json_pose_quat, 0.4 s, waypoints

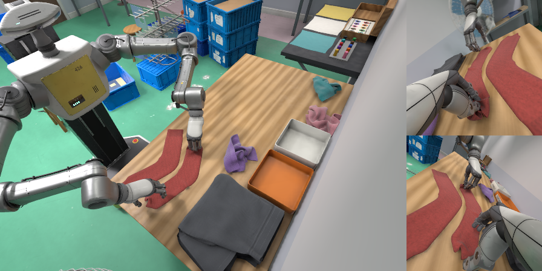R 686 -155 848, 1 1 -100, 38 92 2, 73, tips 11 7 134, 25 95 135, 6 95 136, -11 96 131. L 666 144 821, 4 -6 -100, -54 84 -7, 0, tips 18 -48 133, 25 -62 136, 6 -59 135, -11 -54 131. Base. Camera 1083 -253 1601, -42 47 -78, 80 60 -7
{"right": {"position": [0.686, -0.155, 0.848], "rotation": [0.003, 0.196, 0.981, 0.008], "gripper": 0.073, "thumb": [0.011, 0.007, 0.134], "index": [0.025, 0.095, 0.135], "middle": [0.006, 0.095, 0.136], "ring": [-0.011, 0.096, 0.131]}, "left": {"position": [0.666, 0.144, 0.821], "rotation": [0.011, -0.283, 0.958, -0.036], "gripper": 0.000, "thumb": [0.018, -0.048, 0.133], "index": [0.025, -0.062, 0.136], "middle": [0.006, -0.059, 0.135], "ring": [-0.011, -0.054, 0.131]}, "base": [0.000, 0.000, 0.000]}

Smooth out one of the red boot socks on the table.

{"right": {"position": [0.686, -0.147, 0.841], "rotation": [0.003, 0.167, 0.986, 0.008], "thumb": [0.012, 0.007, 0.134], "middle": [0.006, 0.096, 0.136], "ring": [-0.011, 0.097, 0.131]}, "left": {"thumb": [0.019, -0.061, 0.128], "index": [0.023, -0.050, 0.132], "middle": [0.006, -0.054, 0.133]}}
